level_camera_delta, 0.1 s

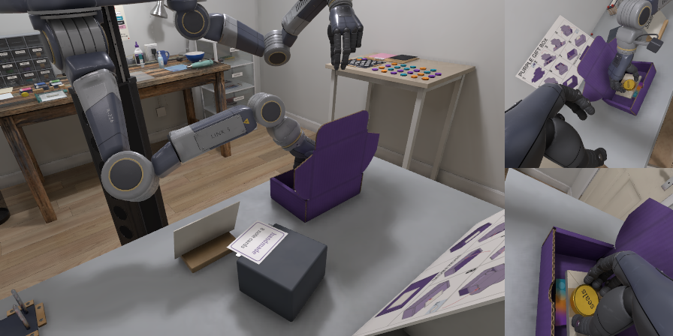R 132 434 670, 2 100 0, 100 -2 10, 47, tips 15 16 125, 21 78 126, 4 79 125, -12 72 122, -27 74 109. L 217 192 884, 1 100 -6, -1 6 100, 50, tips 15 -14 125, 23 -79 126, 6 -79 125, -10 -40 66, -22 -39 60. Base. Camera 473, -2 50 87, 100 5 0

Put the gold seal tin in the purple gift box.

R500500500500500500512t500493500i500506500m500504500r500512500l499513500 L500500500500500500499t500500500i500500500m500500501r500500500l500500500 B500500500
